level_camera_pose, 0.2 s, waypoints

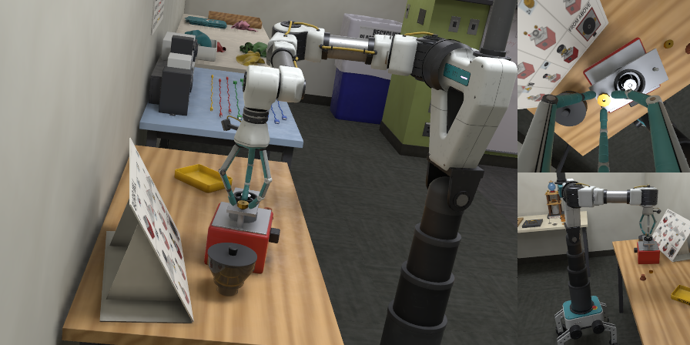R 47 593 1465, 0 100 0, 92 0 40, 35, tips 0 -24 199, 20 12 199, -21 12 200. Base. Camera 772, 5 33 94, 99 -14 0
R512648616500600500592500540035t500500500i500500500m500500500 B500500500

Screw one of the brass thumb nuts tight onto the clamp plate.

R512649616500600500553500585035i499499500m500499500
